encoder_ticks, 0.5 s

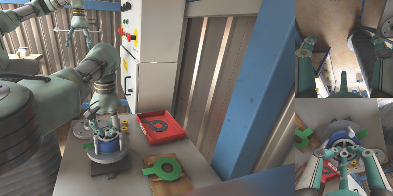R joints 57 72 -58 126 -137 117 87, 367 -364 128, 0 0 -100, -23 97 0, 16, tips 0 -15 146, 14 8 145, -15 8 145. L joints 116 46 -96 110 -108 119 -54, 439 220 329, 0 0 -100, 21 -98 0, 142, tips 0 82 147, 71 -41 147, -71 -41 147. Torso joints 380. Base. Camera 235 -782 462, 51 74 -43, 84 -54 5
2699,2871,1383,3476,486,3383,3043,16,0,-15,146,14,8,145,-15,8,145,3373,2567,960,3294,814,3399,1435,142,0,82,147,71,-41,147,-71,-41,147,380,0,0,2048

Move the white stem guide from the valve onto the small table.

2720,2872,1386,3478,491,3406,3032,1,0,-1,139,-3,-1,135,3,-1,135,3373,2567,960,3294,814,3399,1435,142,0,82,147,71,-41,147,-71,-41,147,380,0,0,2048
